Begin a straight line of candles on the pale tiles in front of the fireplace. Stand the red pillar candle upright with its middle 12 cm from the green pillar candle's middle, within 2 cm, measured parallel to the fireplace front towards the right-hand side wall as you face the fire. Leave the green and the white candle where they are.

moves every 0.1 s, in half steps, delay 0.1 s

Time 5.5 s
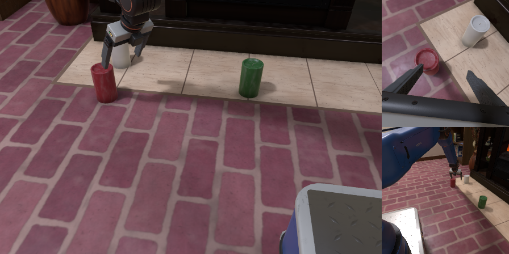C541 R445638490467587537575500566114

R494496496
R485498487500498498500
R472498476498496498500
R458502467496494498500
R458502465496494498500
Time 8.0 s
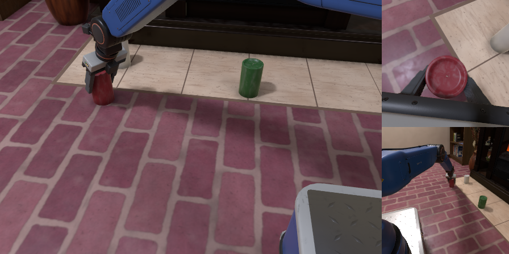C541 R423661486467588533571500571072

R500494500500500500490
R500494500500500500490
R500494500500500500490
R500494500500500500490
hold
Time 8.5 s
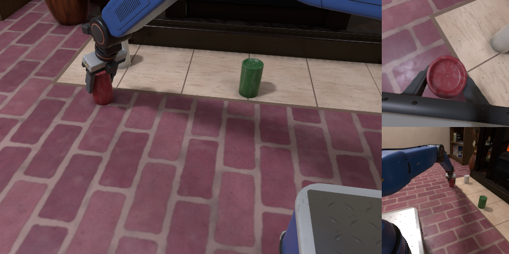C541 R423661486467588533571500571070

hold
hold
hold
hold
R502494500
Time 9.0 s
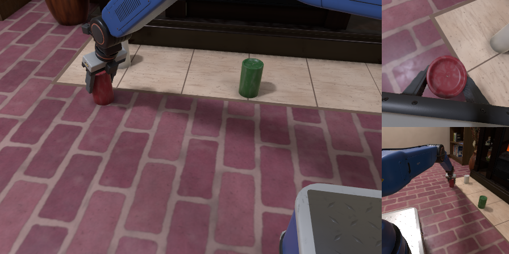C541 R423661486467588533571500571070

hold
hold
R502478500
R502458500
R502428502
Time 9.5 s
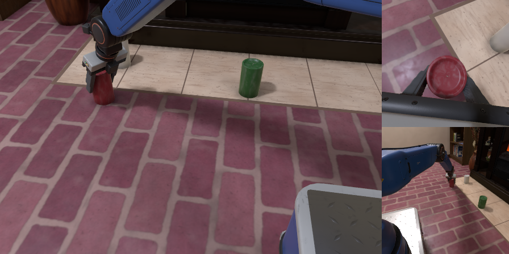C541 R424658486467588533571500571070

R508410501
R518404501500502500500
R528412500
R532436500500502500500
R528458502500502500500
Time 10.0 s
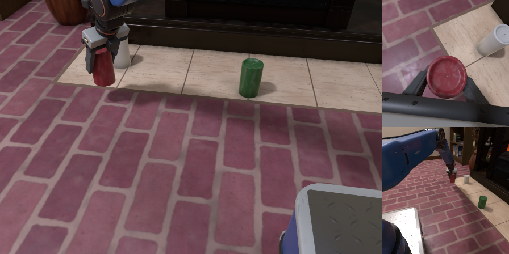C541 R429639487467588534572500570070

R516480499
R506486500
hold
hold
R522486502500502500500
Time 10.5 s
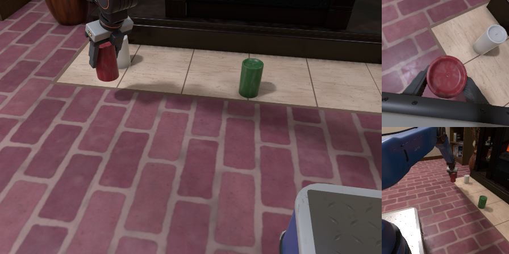C541 R431637487467588534572500569070

R546478501500504500500
R578468506500506500500
R600466505500508500500
R614468506500510500500
R616470504500510500500
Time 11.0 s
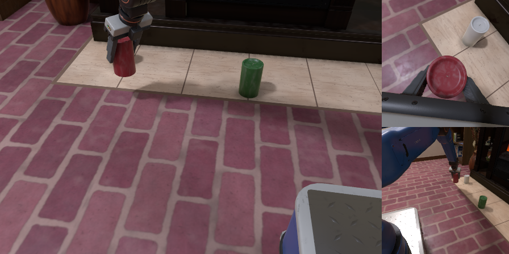C541 R451632488469588536576500565070

R616470504498510498500
R618470506498512498500
R618472506500512500500
R618472506500512500500
R618472506500512500500
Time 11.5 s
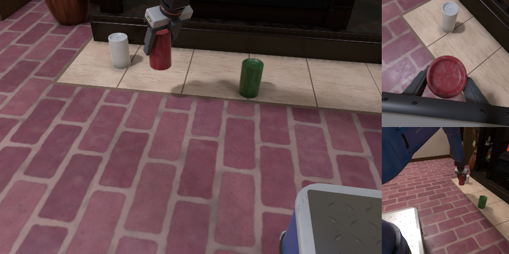C541 R481626490473588539582500557070

R616472506498512498500
R618476506500512498500
R618474506500512500500
R620478505500514500500
R620476507500514500500
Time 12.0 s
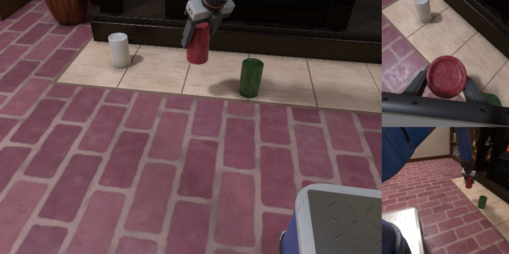C541 R511621491477588542588500547070

R622480507498514500500
R620480509498514500500
R622484509500514500500
R622486507500514500500
R622490507500516500500
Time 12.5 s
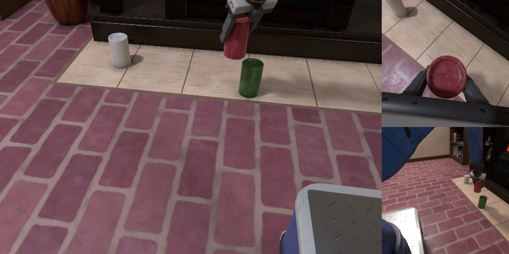C541 R542618493483588544593500536070

R620496507500516500500
R620506507500516498500
R618516506500514498500
R608536506500514500500
R596556505500514500500
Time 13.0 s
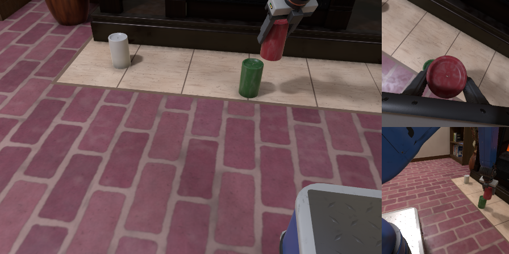C541 R572623494489588546597500523070

R572580503500510500500
R548596501500506500500
R526608500500504500500
R512606499
R504590498
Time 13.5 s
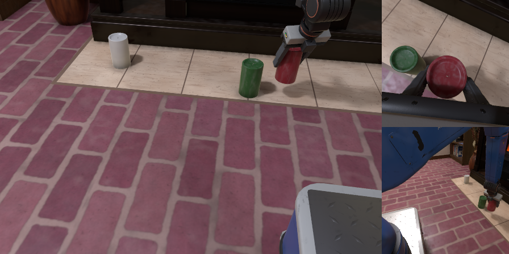C541 R584649495491588546598501518070

R500570498
R500542500
R500522500
R500504500
hold
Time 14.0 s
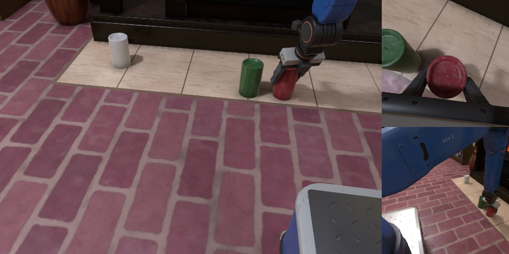C541 R584661495492588546598500518070

R498496498500500500500
hold
hold
R500494500500500500500
hold
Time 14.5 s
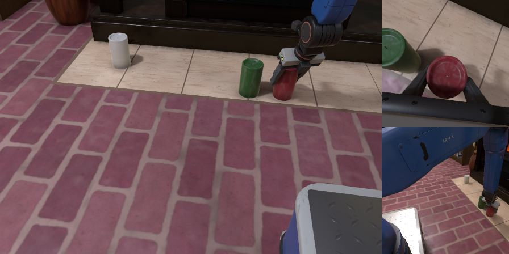C541 R584661495492588546598500517070

hold
hold
hold
hold
hold
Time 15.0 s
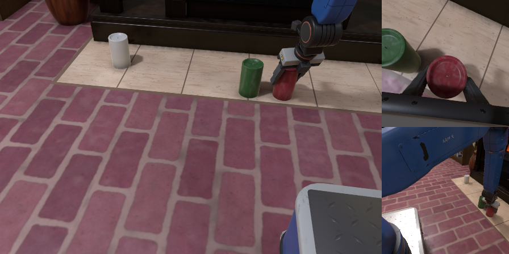C541 R584661495492588546598500517070

hold
R500494500500500500529
R500496500
hold
hold
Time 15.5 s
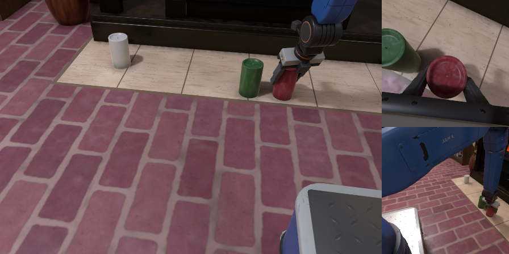C541 R584661495492588546598500517088

hold
hold
hold
R500486494
R501470486
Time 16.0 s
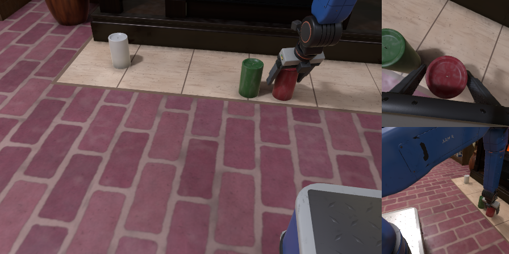C541 R584661495492588546598500517099

R502444476
R504420466
R507402464
R507398464
R506414472
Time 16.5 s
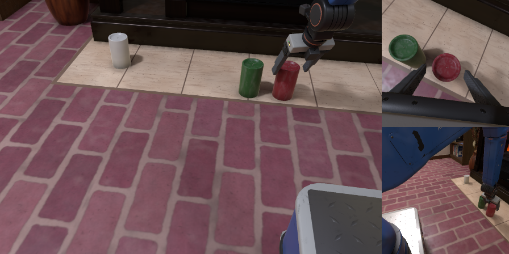C541 R585641487492588547598500517099

R503434482
R503462490
R500480498
hold
hold
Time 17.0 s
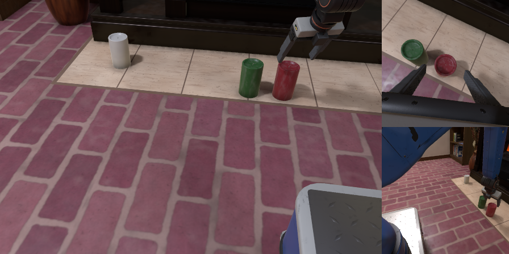C541 R586632484492588546598500517099

hold
hold
hold
R500498500
hold
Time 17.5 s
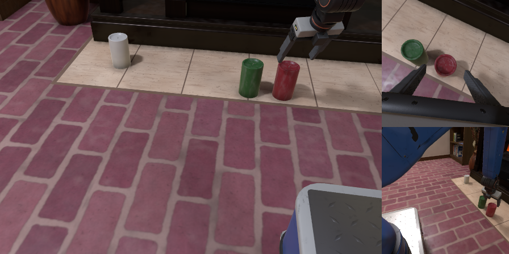C541 R586632484492588546598500517099

hold
hold
hold
hold
hold
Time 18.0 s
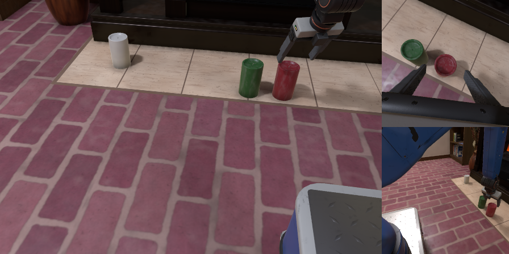C541 R586633484492588546598500517099

hold
hold
hold
hold
hold
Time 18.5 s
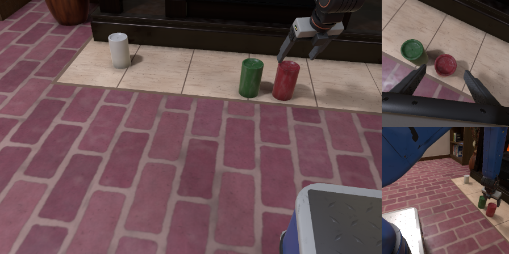C541 R586633484492588546598500517099

hold
hold
hold
hold
hold
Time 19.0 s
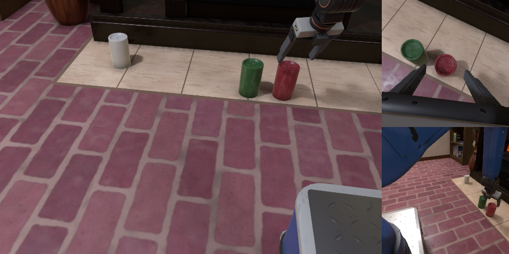C541 R586633484492588546598500517099

done
